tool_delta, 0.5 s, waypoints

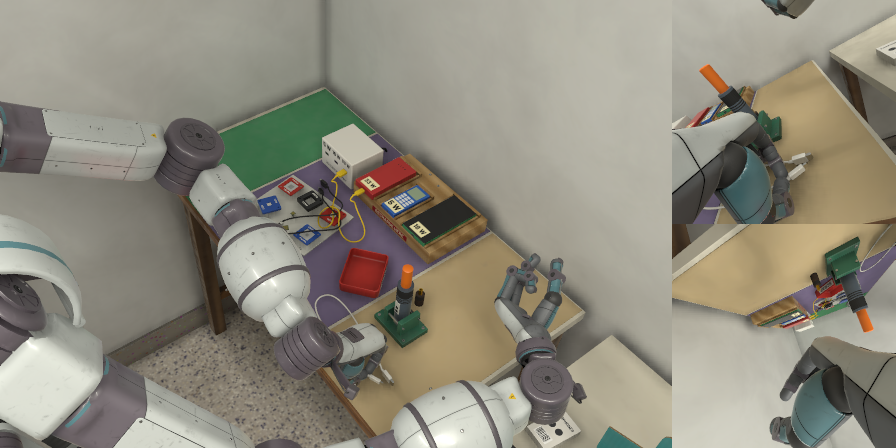R 385 984 805, 46 -41 79, -61 49 62, 13, tips 22 35 153, 23 82 155, 9 54 93. L 66 1215 719, 7 100 3, -66 7 -75, 0, tips 25 -49 134, 28 -66 136, 9 -54 84. Base. Camera 1234, 1 74 68, 100 -1 0

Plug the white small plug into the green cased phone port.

R500500500500500500501t500500500i499501500m500500500 L489492451476526514501t501490495i502511494m500498494
